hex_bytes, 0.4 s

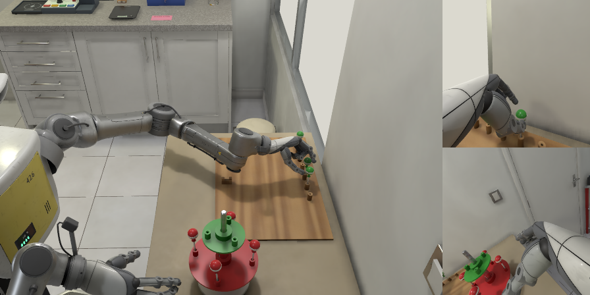R -144 728 504, 57 53 63, 73 2 -68, 104, tips 9 -10 133, 25 112 135, 7 113 135, -11 113 131. L 280 877 1002, 65 68 -34, -71 39 -59, 23, tips 14 -23 134, 17 -79 135, 7 -47 80, -11 -43 71. Base. Camera 986, 0 62 78, 100 0 0

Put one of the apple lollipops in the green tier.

8008008008008008000008008008008008008008008008008008008007E08138C3800800800D838097C97FA8078247FA7FA8017F78007FE7F1800800800
